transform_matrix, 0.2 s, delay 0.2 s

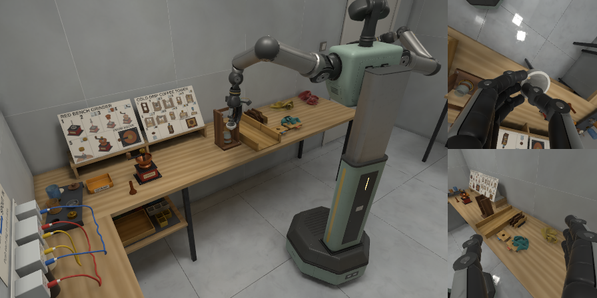R 521 -339 569, 51 79 -34, 85 -52 6, 126, tips 0 -75 145, 23 74 147, 0 74 147, -23 74 147. L 241 615 335, -7 10 -99, -65 75 13, 0, tips 0 8 145, 23 -2 145, 0 -9 146, -23 -2 145. Base. Camera -1058 1081 997, 81 -25 -52, -32 -95 -3
right matrix: 0.132 0.852 0.507 0.521 0.324 -0.520 0.790 -0.339 0.937 0.060 -0.345 0.569; gripper: 0.126; thumb: 0.000 -0.075 0.145; index: 0.023 0.074 0.147; middle: 0.000 0.074 0.147; ring: -0.023 0.074 0.147
left matrix: -0.752 -0.654 -0.075 0.241 -0.659 0.745 0.104 0.615 -0.013 0.128 -0.992 0.335; gripper: 0.000; thumb: 0.000 0.008 0.145; index: 0.023 -0.002 0.145; middle: 0.000 -0.009 0.146; ring: -0.023 -0.002 0.145
base: 0.000 0.000 0.000

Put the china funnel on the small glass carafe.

right matrix: 0.133 0.852 0.507 0.522 0.322 -0.521 0.791 -0.341 0.937 0.058 -0.343 0.568
left matrix: -0.969 -0.246 -0.033 0.268 -0.248 0.959 0.136 0.585 -0.002 0.140 -0.990 0.268; gripper: 0.001; thumb: 0.000 0.001 0.142; index: 0.023 0.000 0.144; middle: 0.000 0.001 0.142; ring: -0.023 0.000 0.144
